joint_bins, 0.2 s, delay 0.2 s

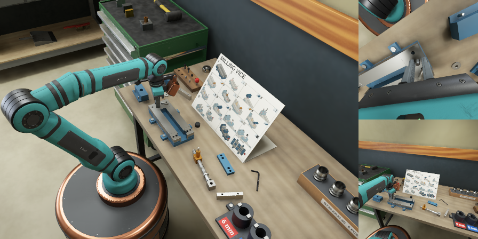R joints -12 -32 134 0 78 28, 324 58 878, 1 0 -100, 27 96 0, 19. Camera -142 -941 1842, 36 62 -70, 87 -50 1

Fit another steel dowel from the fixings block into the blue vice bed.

128 128 127 128 129 128 55
